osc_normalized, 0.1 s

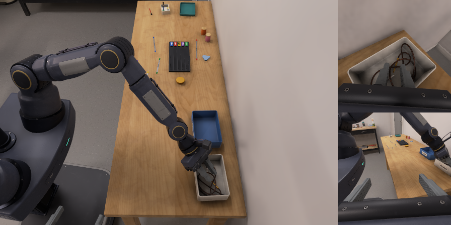R 360 -212 185, 5 95 -29, 100 -5 2, 110. L 727 30 45, 63 -36 -69, -49 -87 0, 24. Base. Camera 638 -365 926, -10 59 -80, 99 16 0

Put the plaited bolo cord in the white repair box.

[0.000, 0.000, 0.000, 0.000, 0.000, 0.000, -1.00, -0.022, 0.012, 0.056, 0.000, 0.000, 0.000, 0.55, 0.000, 0.000, 0.000]
